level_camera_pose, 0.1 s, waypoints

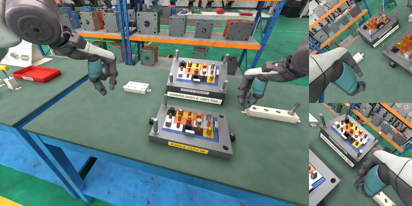R 345 320 428, 0 100 0, 2 0 100, 5, tips 21 43 153, 34 68 155, 9 69 154. L -162 254 417, 0 100 0, -44 0 -90, 6, tips 21 -39 153, 23 -78 155, 9 -54 92. Base. Camera 425, 0 61 79, 100 0 0
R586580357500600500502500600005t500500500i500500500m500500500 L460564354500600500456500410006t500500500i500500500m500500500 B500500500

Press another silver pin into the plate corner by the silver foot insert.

R575580355500600500502500600000t502511497i498493498m500495498 Lt500501500i500501500m499500500
